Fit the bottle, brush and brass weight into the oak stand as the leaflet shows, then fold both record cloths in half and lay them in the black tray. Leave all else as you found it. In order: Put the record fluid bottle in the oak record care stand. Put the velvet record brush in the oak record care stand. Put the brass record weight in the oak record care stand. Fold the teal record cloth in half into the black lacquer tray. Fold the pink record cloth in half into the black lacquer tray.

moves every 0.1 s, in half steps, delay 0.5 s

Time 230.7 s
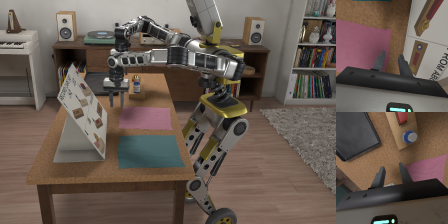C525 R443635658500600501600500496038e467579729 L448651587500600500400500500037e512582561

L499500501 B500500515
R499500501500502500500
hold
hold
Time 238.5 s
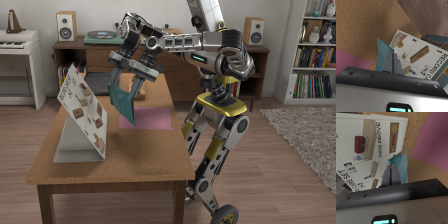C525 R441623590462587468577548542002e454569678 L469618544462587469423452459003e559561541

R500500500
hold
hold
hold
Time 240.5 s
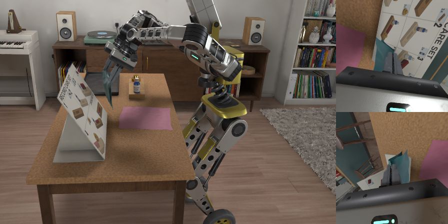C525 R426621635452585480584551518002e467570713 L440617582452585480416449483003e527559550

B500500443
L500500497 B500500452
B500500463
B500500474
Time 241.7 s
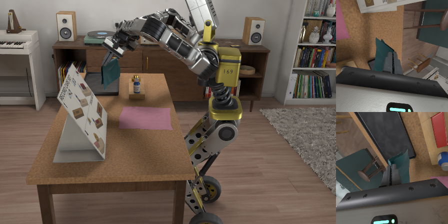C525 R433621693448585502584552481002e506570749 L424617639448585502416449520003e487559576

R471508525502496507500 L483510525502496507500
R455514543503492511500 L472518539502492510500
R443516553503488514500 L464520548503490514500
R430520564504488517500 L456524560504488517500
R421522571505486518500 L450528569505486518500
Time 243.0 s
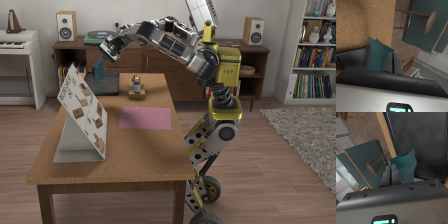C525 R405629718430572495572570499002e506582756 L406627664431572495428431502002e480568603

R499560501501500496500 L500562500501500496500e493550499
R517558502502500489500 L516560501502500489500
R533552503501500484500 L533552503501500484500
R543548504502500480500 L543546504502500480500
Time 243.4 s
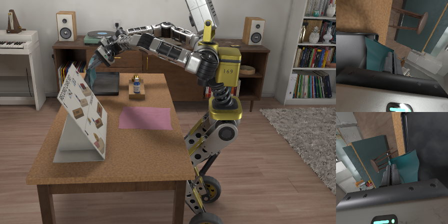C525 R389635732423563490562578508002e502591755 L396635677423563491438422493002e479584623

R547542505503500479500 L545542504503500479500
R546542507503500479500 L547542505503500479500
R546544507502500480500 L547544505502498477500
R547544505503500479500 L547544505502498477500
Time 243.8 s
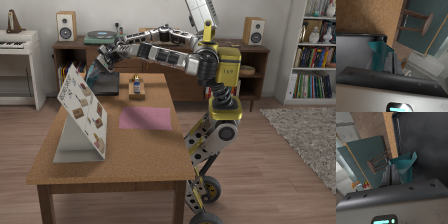C525 R390648732426566490566575509002e500597753 L397648678426566491434425492002e478595626

R547542505502500477500 L547542505502500477500
R545540504503500479500 L545542504502500480500
R540536504502500483500 L538536506502500483500
R530526506502500486500 L531526504502500486500
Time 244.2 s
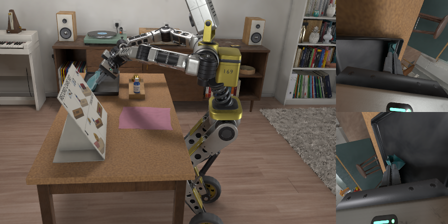C525 R400657733437577492576564511002e502597755 L407657679436577493424436491002e477597623

R519516503 L517514502501500490500
hold
hold
hold
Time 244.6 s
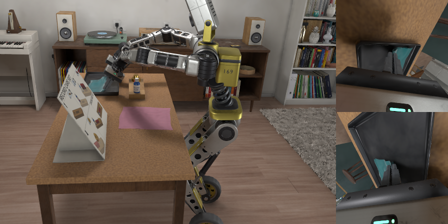C525 R410666734449586493585551512002e504598757 L416666680449586494415448489002e477600622

hold
R497500500499500499508 L500500500500500500510
L501500499500500500508
R500500500500500500500
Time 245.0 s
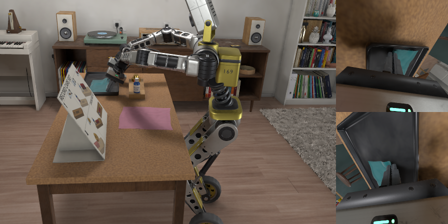C525 R413669735453588494587547512002e505599758 L419669681454589494412454489002e477601622

hold
hold
hold
hold
hold
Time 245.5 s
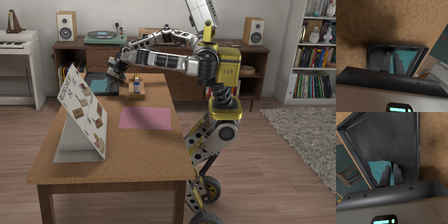C525 R412669735454588493588547512010e504599758 L420669681454589494412454489010e477601622

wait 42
R506492500500500500504 L504494501500500500504
R517480502 L516480504
R527462503500500500503 L526464505500500500503
R531448504 L530452503
R534432501e535462524 L533436500
R538414497e535456521 L535418497
R549422480501502496500 L537424477500500497500
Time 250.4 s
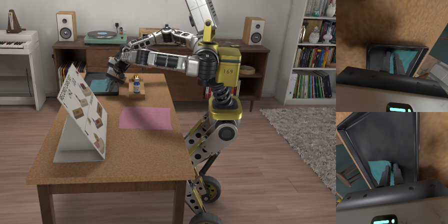C525 R413668735454588493588547512014e505598758 L420668681454589494412454489014e477601622

R566452455500502492500 L545450446501502493500
R578482436500502489500 L548480419501502487504
R582498426501502487500 L549500406499502486500
R583506424501502487500 L547512405499502486500
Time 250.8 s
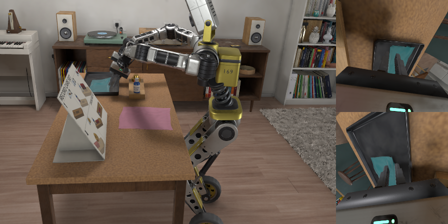C525 R419658736453588493587547512017e511593763 L426658681454588494412453489017e476593619

R582510423501502487500e497482494 L547518402501502484500e504492401
R582510423501502487500 L547516402501502484504
R583508422501502487500 L548514403499502486500
R583508424501504487500 L548516403499502486500
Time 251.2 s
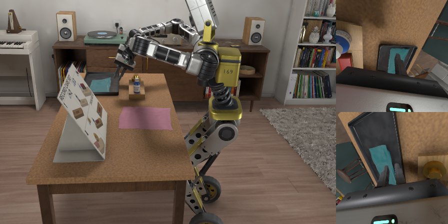C525 R433646727457590494590543511017e518586767 L435646671457590495410457490021e474584605

R583508424501504487500 L547516402501502484500
R582508423500502489500e468478467 L547516402501504484504
R583508424500502489500e464476462 L547516402499504486500
R582508423501502487500e456478451 L546516403499502486500
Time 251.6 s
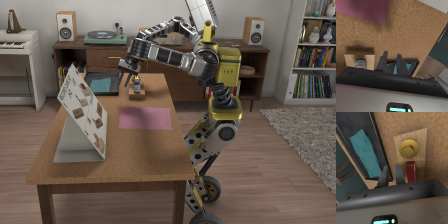C525 R450647711465594496593535510017e518583766 L445649651466594497406466491025e475582583

R579510420499502486500e449484437 L546514403499502486500
R567510412499502486503e442484422 L548514403499502486504
R553512404499502486500 L548514403499502486500
R528514398501504484505 L547514405502502486500
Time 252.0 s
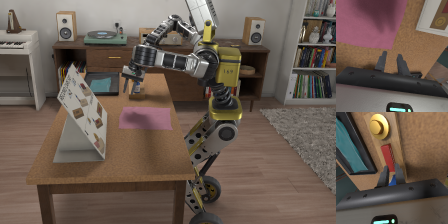C525 R468649695473596497596527508017e512579761 L456652630476597498403476493029e481583562

R504516395501504484500 L546512403502502486500
R483516395501502487506 L546518406499502486503
R469516398500502489500 L543528415498502487500
R461522404500502489504 L531536436500502492500
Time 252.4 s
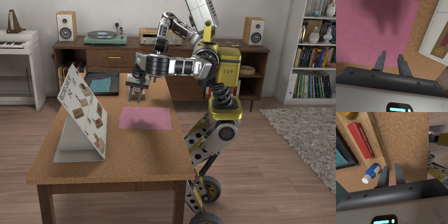C525 R485651678482598498598518506020e501575747 L466654610485599499401485495033e495587543

R460530411498502490500 L516542465
R468538432498502493500e487532431 L507534487
R482544464 L501516499499500499500
R491536489 L500502500
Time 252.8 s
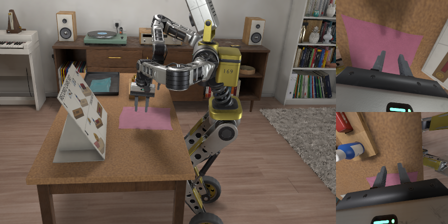C525 R487654656492600500600508504031e489577725 L476657589495600500400495497036e515594527

R496518499
hold
L500500500
hold
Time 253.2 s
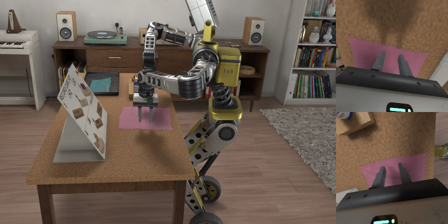C525 R480660637500600500600500502035e484585706 L480665580499600500400499498036e524599523

hold
R499512501 L497520500
R497526500 L496536499
R497534500501498499500 L496538499
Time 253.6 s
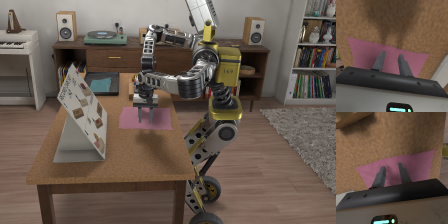C525 R479665635500600500600500502035e484587704 L480666580500600500400500498036e524599524

R500532500 L497528500
R500524500 L500514500
R499518499
R499510499
R500506500500500500493 L500508500501500499492
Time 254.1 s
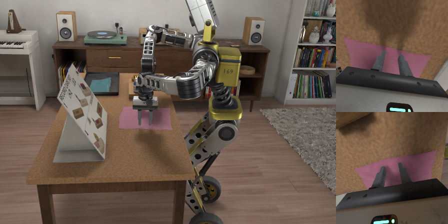C525 R478667635500600499600500502035e484589704 L480670580500600500400500498036e522599524

hold
R500506500500502500492 L499508499500500500492
hold
R500506500500500500493 L500508500500500500492
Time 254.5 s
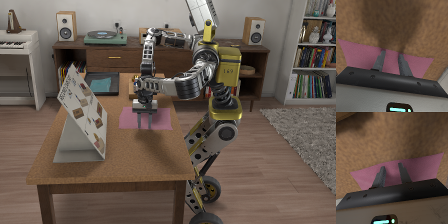C525 R478672635501600500600499503035e483592703 L480672580500600500400500498036e522600524

hold
R500506500500500500494 L500508500500500500494
hold
R499506501500500500495
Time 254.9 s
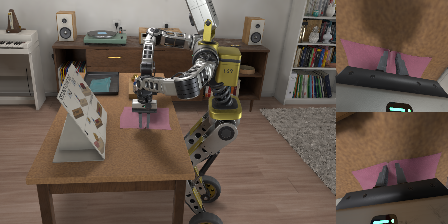C525 R478672635500600500600500502021e483592703 L480672580500600500400500498022e521600524

hold
R499506501
hold
hold
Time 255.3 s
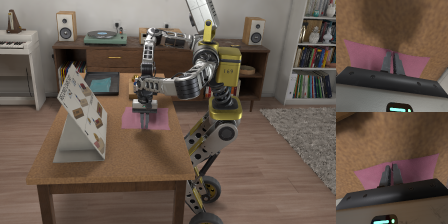C525 R478672635500600500600500502009e483592702 L480672580500600499400500498009e521600524

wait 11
R499488501 L499490499
R499468501 L500470497
R500442500 L500444500501500501495
R500426500 L501424501
R499416501 L499414501
R496412504 L494412503
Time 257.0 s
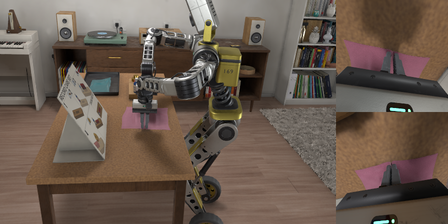C525 R478672635500600500600500502002e483592703 L480672580500600499400500498008e521600524

R489410512500498503500 L491412510499498501500e485474508
R480412519500498506500 L482412519499498504500e475462512
R472416531500500508500 L472416531499500507500
R459424541500500511500 L462422541499500510500
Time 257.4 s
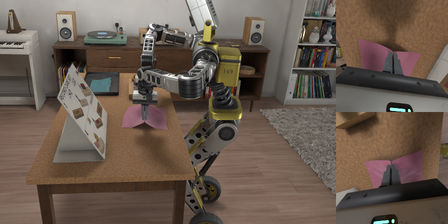C525 R478659635500600500600500502002e484586704 L480659580499600500400499498002e524599524

R447436555499498516500 L451436556499498516500
R438450565499498518500e521474557 L442450566499498518500
R432468574499498518500e521482563 L435464573499498521500
R427480577499498521500 L431476578498498523500
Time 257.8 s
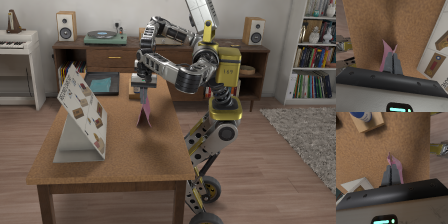C525 R475640638497600500600503503002e487577709 L477640583497600500400497497002e522593525

R424490579498498523500 L428488581500498524500
R423496584500498524500 L427496582500498524500
R423498584500498524500 L427500582500498524500
R423498581498498523500 L427500582500498524500
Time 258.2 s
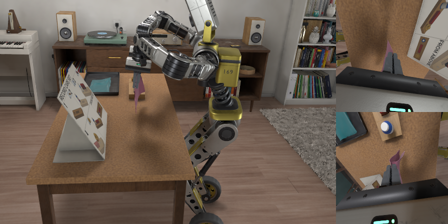C525 R465628649487599499599513504002e491570719 L468628594487599499401487496002e510583532

R423498581498498523500 L427498582500498524500e452482578
R423498584500498524500 L427498582500498524500e458484581
R423498584500498524500 L426498584498498526500
R424498582498498523500 L425498581498498526500
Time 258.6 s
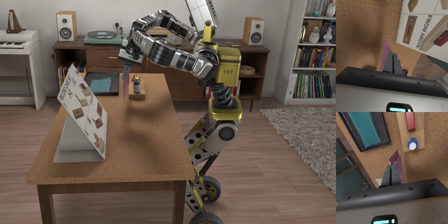C525 R447625668469595498595531505002e495571733 L451625613470595497405469495002e496575546

R428496578498498523500 L429498576500498524500
R457496547 L457500547
R486498515500500506500
hold
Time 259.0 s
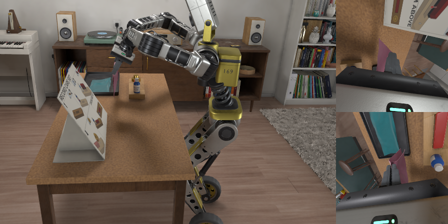C525 R430625686453588496588547506002e499575744 L435624630454589495412454494000e485572563

hold
hold
R500500500 L500500500
hold
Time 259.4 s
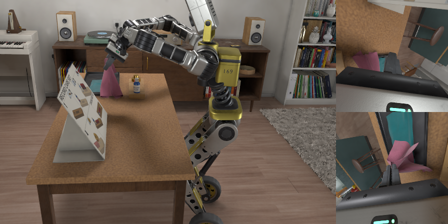C525 R419625699443582494582557507002e502580751 L424624644443582494418443493000e479572579

hold
hold
hold
hold
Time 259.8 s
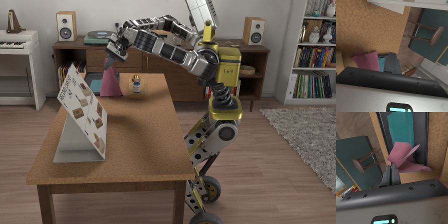C525 R419624698443582495582558507002e502580751 L424624643443582494418443493000e479572579

hold
hold
hold
hold
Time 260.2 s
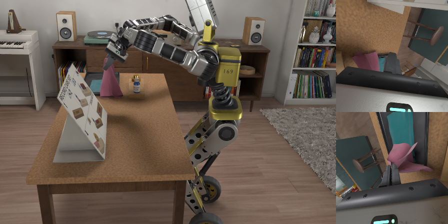C525 R419624698443582495582558507002e502580751 L424624643443582494418443493000e479572579

hold
hold
hold
hold
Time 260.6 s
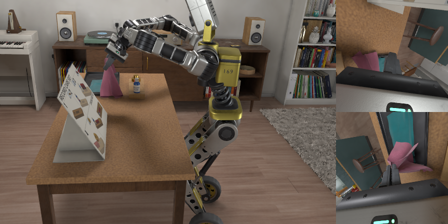C525 R419624698443582495582557507002e502580751 L424624643443582494418443493000e479572579

hold
hold
L502508504506502497500
L502518510512502492508
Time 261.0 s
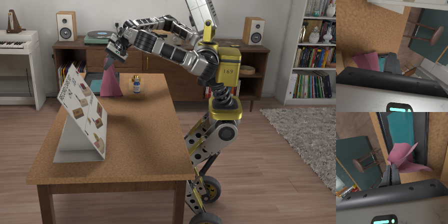C525 R419624698443582495582557507002e502580751 L424624643443582494418443493000e479572579

L503530514519504488500
L505536518525506485507
L507542522529508483500
L505542524530508482504
L507544522532508480500
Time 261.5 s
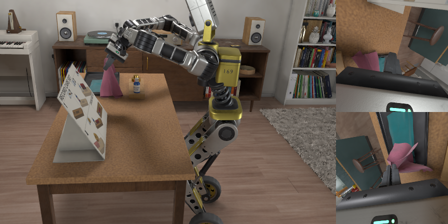C525 R419624698443582494582558507002e502580751 L424624643444582496418443493000e479572578

L507542522532508480504
L508542524530508482500
L508542524530508482505
L508540524533508482500
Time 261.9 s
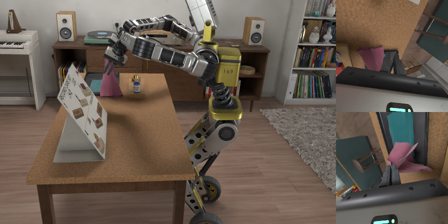C525 R419624698443582495582557507002e502580751 L425632647453587512412454487010e478579574

L507540522533508482504
L507540522530508482500
L505540524530508482503
L504544531528506485500
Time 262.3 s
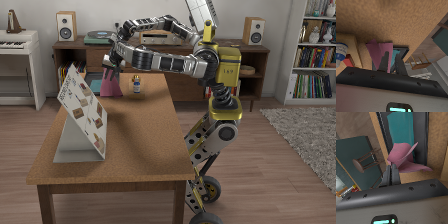C525 R419624698443582495582557507002e502580751 L426641652467588535406471484018e477589569

L503550538524506486500
L502546540514504491500
L498534531506502497500
L499518518
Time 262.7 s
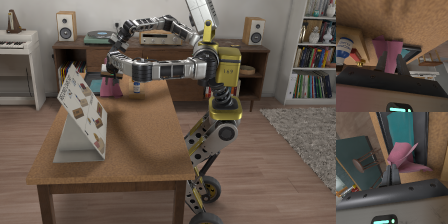C525 R419624698443582495582557507002e502580751 L428649657481580556402488485027e477601566

hold
hold
hold
L499512504
